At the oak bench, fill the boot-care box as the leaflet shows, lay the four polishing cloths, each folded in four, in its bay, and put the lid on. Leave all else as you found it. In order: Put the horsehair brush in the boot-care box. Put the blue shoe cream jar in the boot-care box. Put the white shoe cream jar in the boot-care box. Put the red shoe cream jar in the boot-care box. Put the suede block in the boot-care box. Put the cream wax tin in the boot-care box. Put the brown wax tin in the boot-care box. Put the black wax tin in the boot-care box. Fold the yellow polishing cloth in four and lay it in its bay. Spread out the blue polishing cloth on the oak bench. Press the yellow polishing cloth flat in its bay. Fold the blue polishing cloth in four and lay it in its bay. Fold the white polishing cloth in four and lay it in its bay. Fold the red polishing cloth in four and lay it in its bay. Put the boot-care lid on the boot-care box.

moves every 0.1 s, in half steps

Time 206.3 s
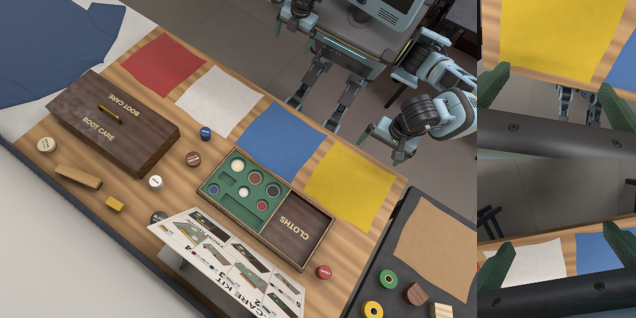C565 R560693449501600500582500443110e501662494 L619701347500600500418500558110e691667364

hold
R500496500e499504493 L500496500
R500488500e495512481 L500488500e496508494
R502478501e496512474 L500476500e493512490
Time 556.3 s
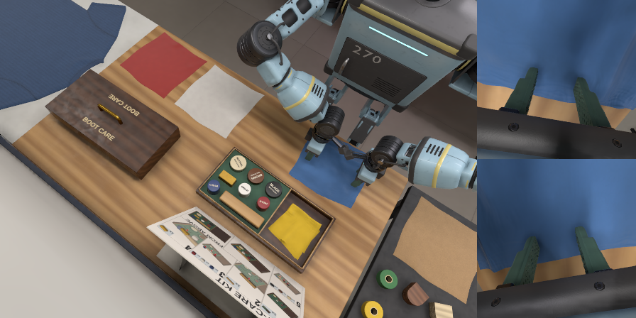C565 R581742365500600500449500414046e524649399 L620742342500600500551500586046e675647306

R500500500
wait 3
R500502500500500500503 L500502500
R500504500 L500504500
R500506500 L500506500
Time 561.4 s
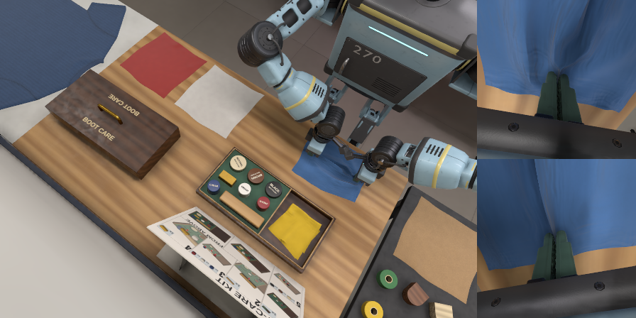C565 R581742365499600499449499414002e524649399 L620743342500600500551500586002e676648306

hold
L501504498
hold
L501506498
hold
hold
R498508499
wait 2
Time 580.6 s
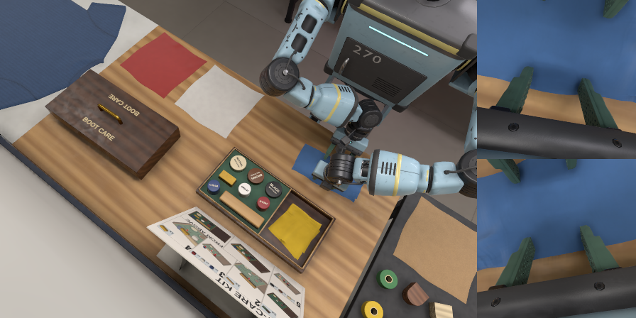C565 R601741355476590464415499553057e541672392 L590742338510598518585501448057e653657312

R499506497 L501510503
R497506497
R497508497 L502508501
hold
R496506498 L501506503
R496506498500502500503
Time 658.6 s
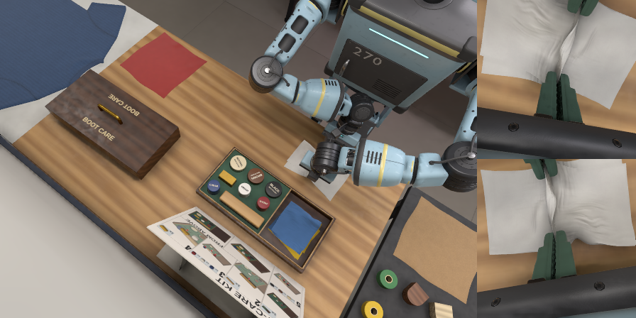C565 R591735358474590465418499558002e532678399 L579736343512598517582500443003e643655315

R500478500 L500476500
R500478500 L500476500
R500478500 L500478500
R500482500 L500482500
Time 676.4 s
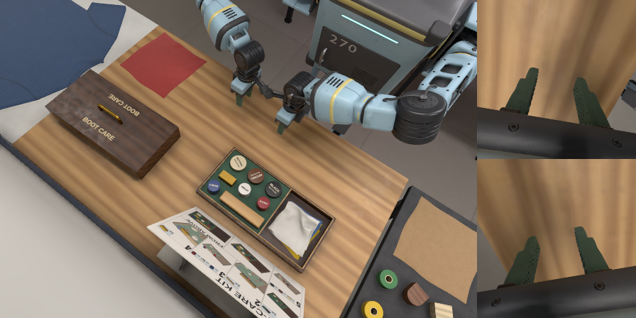C565 R517724409500600500439500421045e480652473 L554725383500600500560500580045e611638338

B500470500
B500468500
B500466500
B500465500
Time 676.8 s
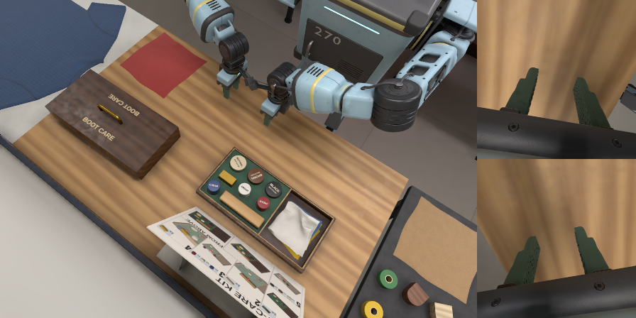C565 R506724418500600500439500421045e468652481 L542725391500600500560500580045e599638346

B500464500
L500500500 B500463500
B500463500
B500462500
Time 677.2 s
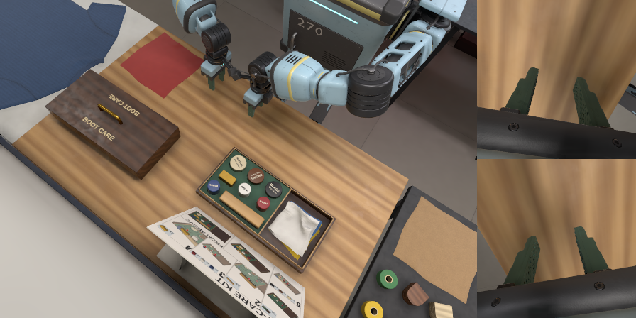C565 R492724427500600500439500421045e455652490 L528725401500600500560500580045e586638356

B501461500
B501461500
B500460500
B500460499
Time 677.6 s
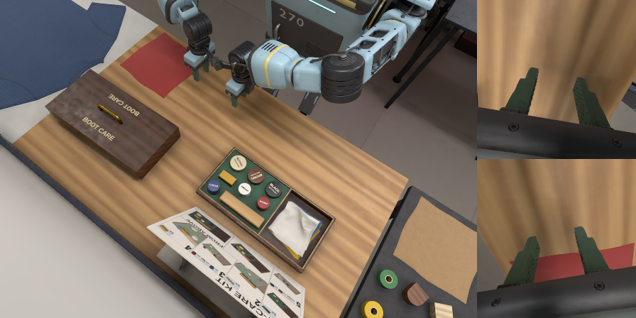C565 R478724437500600500439500421045e441652500 L514725410500600500560500580045e571638365

B500460499
B500461500
B500461500
B500462500
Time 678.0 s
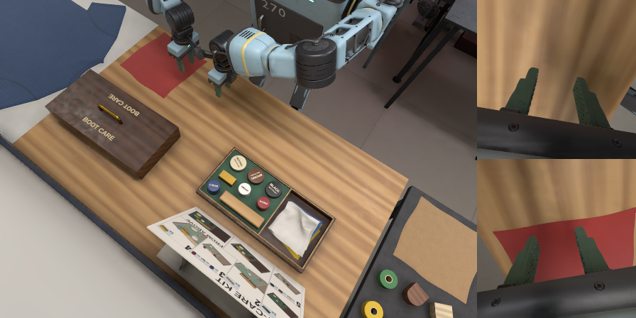C565 R463724447500600500439500421045e426652510 L499725421500600500561500580045e557638375

B500463500
B501464500
B501465500
B500465500
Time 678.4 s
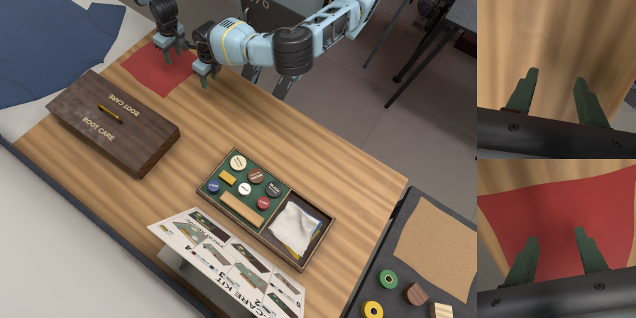C565 R452724455500600500439500421045e413652519 L488725428500600500561500580045e543638384

B500466500
B500468500
B500470500
B500472500
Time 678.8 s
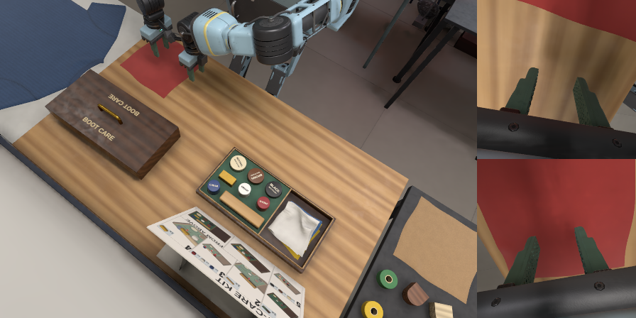C565 R439724464500600500439500421045e401652527 L475725437500600500561500580045e532638393

B500474500
B500475500
B500477500
B500479500
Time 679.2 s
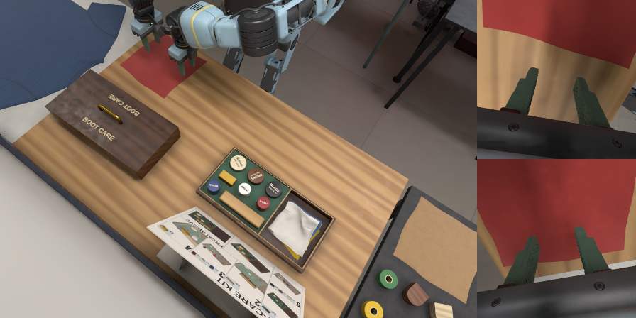C565 R430724470500600500439500421045e392652534 L466725444500600500561500580045e522638399

B500482500
B500484500
B501486500
B501488500
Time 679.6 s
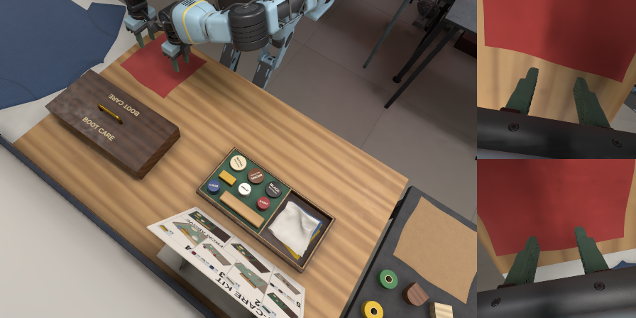C565 R424724474500600500439500421045e386652538 L460725447500600500561500580045e516638403

B500491500
B500493500
B500496500
hold
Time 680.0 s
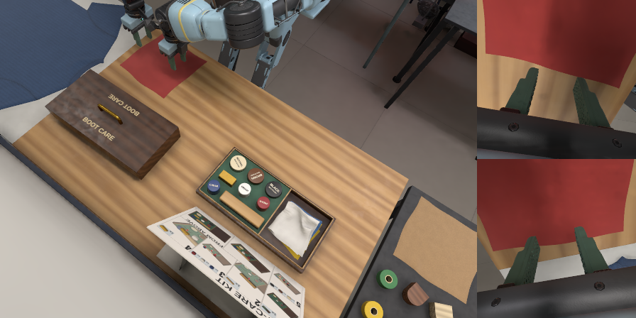C565 R422724475500600500439500421045e383652539 L458725449500600500561500580045e514638405

hold
hold
hold
hold
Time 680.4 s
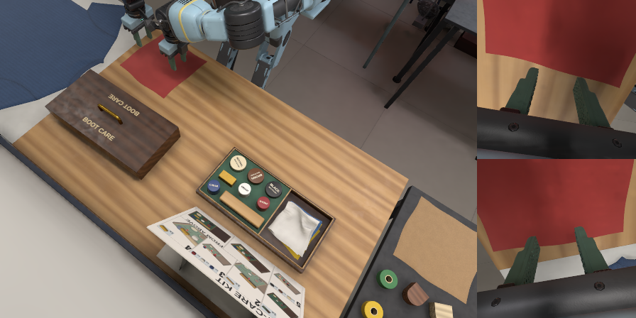C565 R422724475500600500439500421045e383652539 L458725449500600500561500580045e514638405

R498510504 L498510504
R497520507500502500500 L496520505500502500500
R497528512 L495528507500504500500
R496532514500504500500 L494532508500504500500
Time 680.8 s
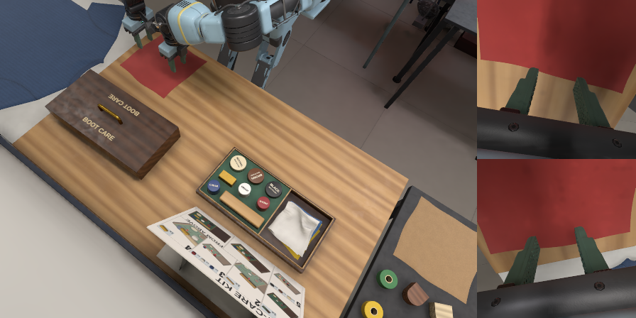C565 R421729477500600500438500421045e383653541 L457730450500600500562500578045e512641406

R496536514 L494536508500504500500
R494536513500504500500 L495536507
R496538509 L498538505500502500500
R498536505 L497536503
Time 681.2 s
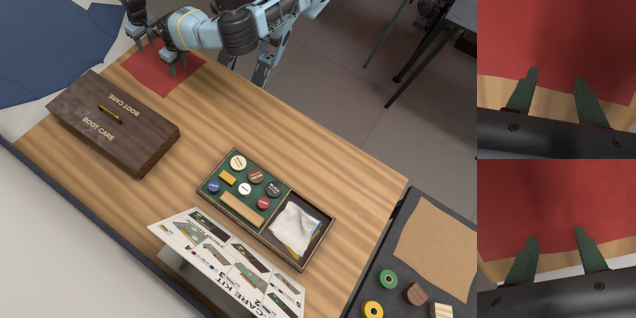C565 R420737479500600500436500423045e384657542 L456738451500600500564500577045e510647407

R499530502 L497530503e492514509
R501522503 L499522502
L500512500
R500504500
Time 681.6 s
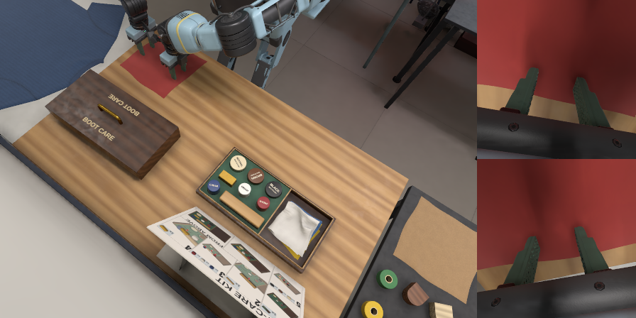C565 R420741480500600500436500423045e384659542 L456742452500600500564500577045e509649409

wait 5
L500498500
hold
hold
hold
hold
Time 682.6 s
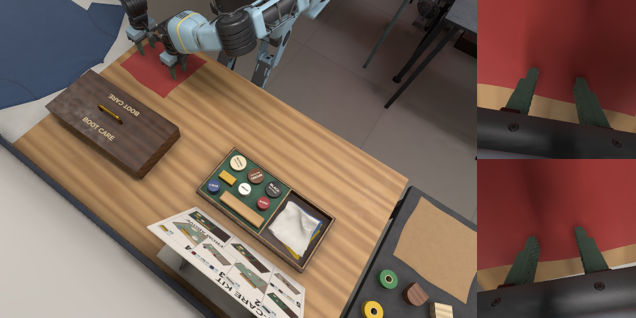C565 R420741479500600500436500423045e384659542 L456741452500600500564500577045e509649409

R500502500 L500504500
R500506500 L500506500
R500506500 L500506500
R500506500 L500504500
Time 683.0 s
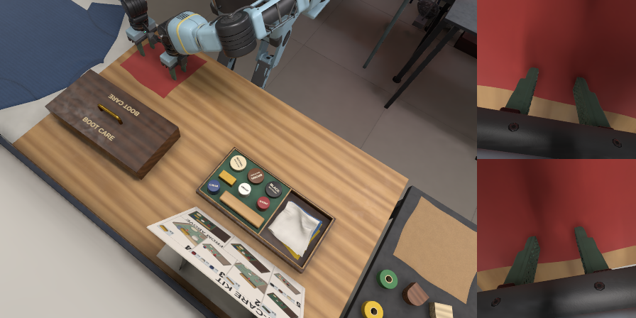C565 R420742479500600500436500423045e384659542 L456743452500600500564500577045e509650409

R500506500 L500506500
R500506500 L500506500
L500506500
hold
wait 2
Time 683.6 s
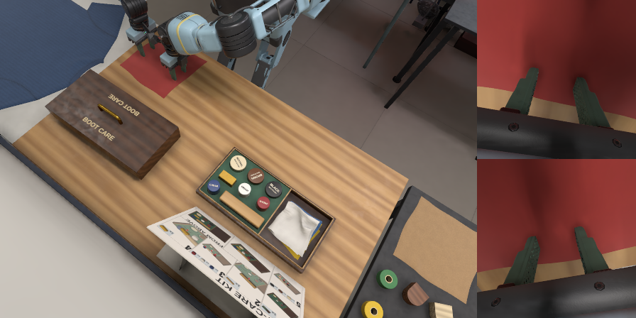C565 R420743479500600500436500423045e384659541 L456743452500600500564500577045e509651409

L500506500501500498500
R500506500498500499496 L500506500501500498496
L500504500
R500504500
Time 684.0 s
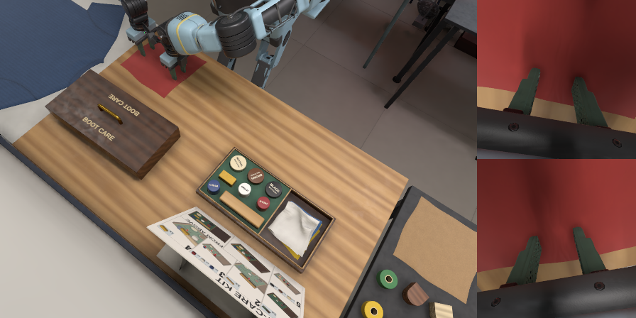C565 R420743480500600500436500423041e384659542 L456743452500600500564500577041e509651409

R500504500500500500500
R500504500500500500494 L500506500500500500494
hold
L502504501
hold
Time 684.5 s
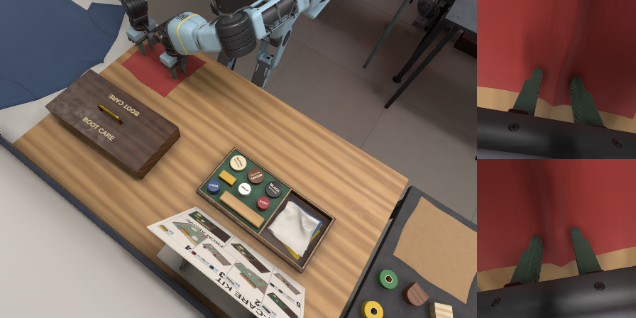C565 R421743479500600500436500423035e384659542 L456743452500600500564500577035e509651409

R500506500500500500495 L500506500500500500496
hold
hold
hold
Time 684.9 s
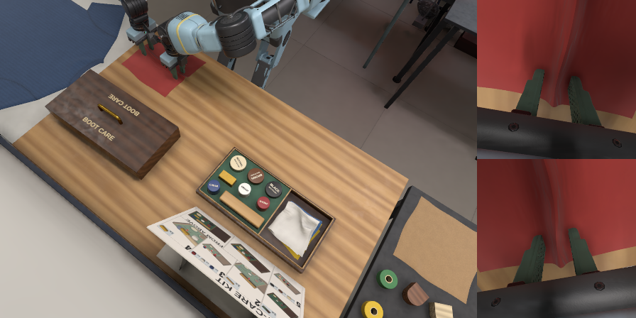C565 R421743479500600500436500423031e384659541 L456743452500600500564500577032e509651409

R498504499500500500495 L501504498500500500494
hold
R500506500
L500506500
R500506500500500500495 L500506500501500498495
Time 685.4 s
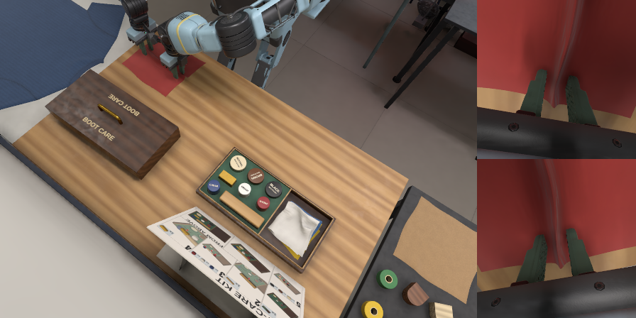C565 R421743479500600500436500423026e384659541 L456743452500600500564500577026e509651409

hold
hold
hold
R498504499501500498495 L501506498500500500495
hold
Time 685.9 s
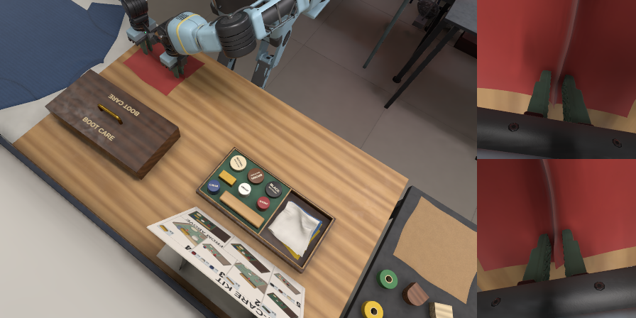C565 R421743479500600501436500423016e384659541 L456743452500600500564499577016e509651409

R498506499
hold
R499506502500500500495 L501506498500498500495
hold
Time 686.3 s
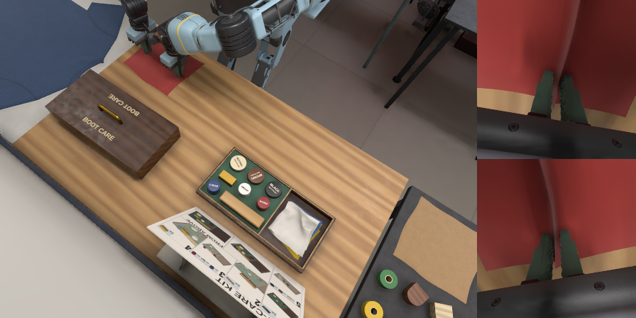C565 R421743479500600500437500423011e384659541 L456743452500600500564500577011e509651409

hold
hold
R499506502500500500495 L501506498501500498494
R499506502500500500495 L501504498501500498494
L500506500500500500500
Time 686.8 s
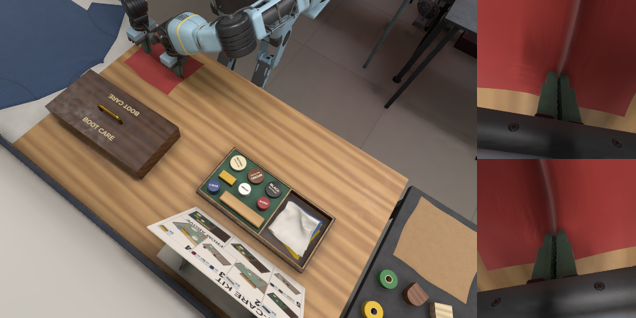C565 R421743479500600500437500423003e384659541 L456743452501600501564499577002e509651409

hold
R500504500500502500495
hold
R498506499
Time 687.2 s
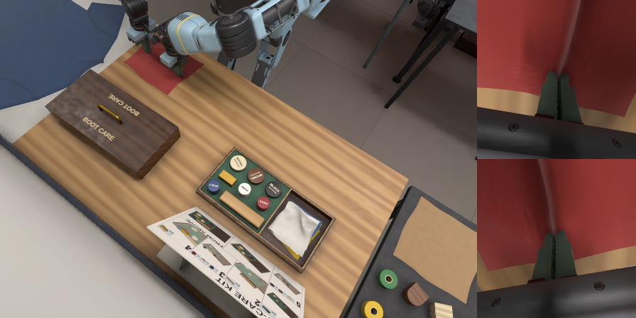C565 R421743479500600500436500423002e384660541 L456743452500600500564500577002e509651409

hold
hold
hold
hold
hold
hold
hold
hold
hold
R500504500
hold
hold
R498506499
hold
hold
hold
hold
hold
hold
hold
hold
hold
R500504500
hold
hold
R500506500
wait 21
R498488499 L500488500
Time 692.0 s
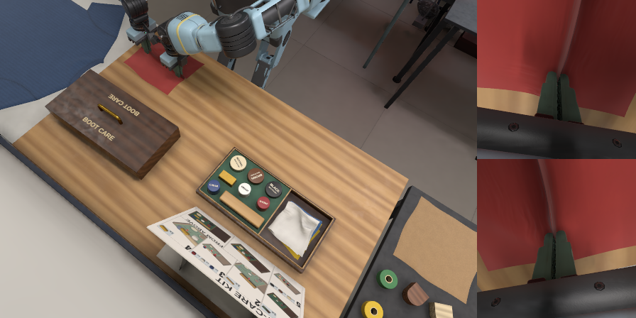C565 R421742479500600500436500423002e384660541 L456743452500600500564499577002e509651409

R498468499 L498468499
R497448497 L497446497
R499438497 L499436497
R499432493 L498432495
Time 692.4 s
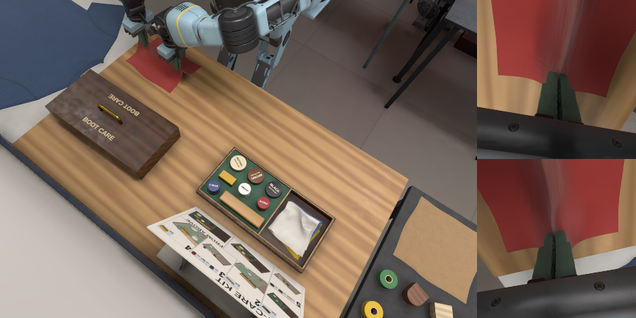C565 R420730479500600500436500423002e384656544 L456731451500600500564500577002e511645407

R500434489 L500434491e512456492
R501436483500498500500 L503434484e516454489
R501438477 L504436480500498500500e521460487
R503440473503498499500 L507440475e524466484
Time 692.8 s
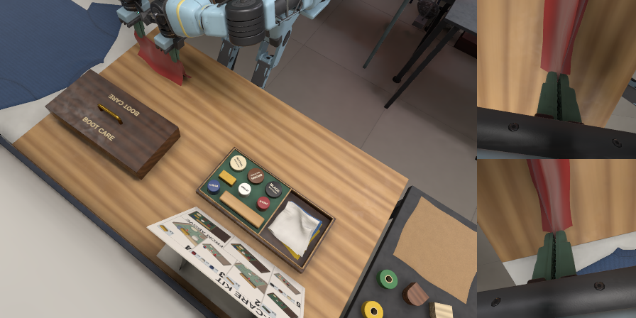C565 R421718475500600499437500423002e383651542 L456718448500600500563500578002e514636405

R505442467502498501500 L508440471e526466485
R514456458 L517456462501498498500e534476478
R521468448500498500500e502480440 L522468451e542480475
R526484441e506486431 L528484445500498500500
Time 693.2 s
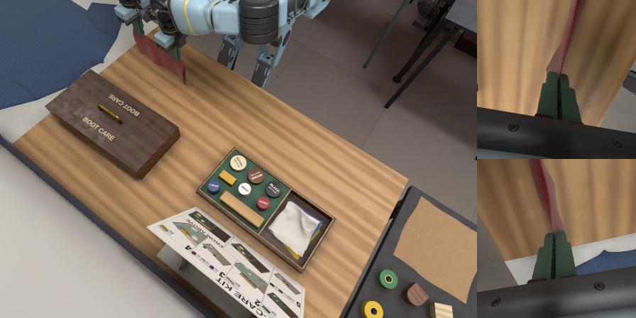C565 R424706465500600500438500422002e383646532 L460707438500600500562500578002e522629400

R529492438500498500500e510492428 L532492442500498500500
R531498439500496500500e512498427 L535498441501496498500
R531498439e514498432 L534498443
R531498439498498499500 L532496442500498500500
